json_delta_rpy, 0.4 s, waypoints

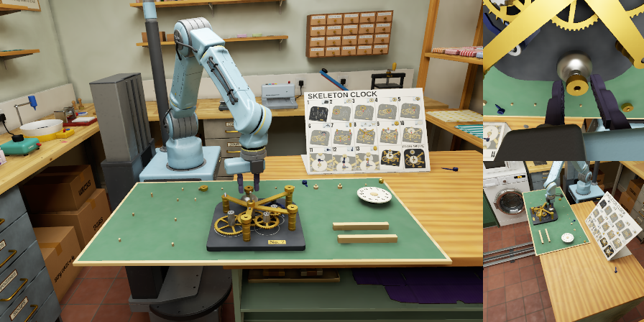R 349 -421 81, -1 1 -100, -97 -25 0, 32. Base. Camera 364 -1211 482, -6 92 -38, 100 4 -5

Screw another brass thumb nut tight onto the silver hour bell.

{"arm": {"position": {"x": -10.0, "y": 10.5, "z": 0.4}, "rotation": {"roll": -0.2, "pitch": -0.3, "yaw": 54.3}}, "base": {"forward": 0.0, "left": -0.1, "turn_left": 0.0}}
